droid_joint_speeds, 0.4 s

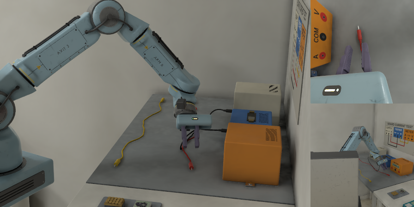R joints 34 50 -9 90 -62 74 -68, 390 -439 858, -59 -39 -70, -55 83 0, 24. Torso joints 468. Base. Camera -850 -1083 1417, 82 50 -30, 52 -85 1

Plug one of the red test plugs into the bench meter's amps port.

[0.00, 0.02, 0.00, -0.01, 0.00, 0.01, -0.01, 0.67, 0.000, 0.000, 0.000, 0.000]
